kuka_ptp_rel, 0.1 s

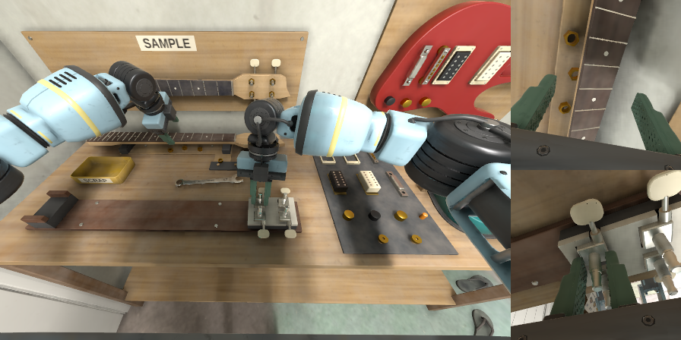R joints 118 12 -93 81 -70 92 76, 465 -10 910, -34 4 -94, -12 -99 0, 21. L joints 115 34 -83 65 73 -74 -59, 723 288 946, 41 0 -91, 91 0 41, 80. Torso joints 392. Base. Camera 200 0 1296, 69 0 -72, 1 -100 0

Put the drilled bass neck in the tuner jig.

R: PTP_REL {A1 0.93, A2 -0.12, A3 0.60, A4 -0.08, A5 0.81, A6 0.86, A7 0.33}
L: PTP_REL {A1 -0.83, A2 -0.69, A3 0.07, A4 -1.94, A5 -0.17, A6 1.08, A7 -1.13}
L: GRIP(69.5)
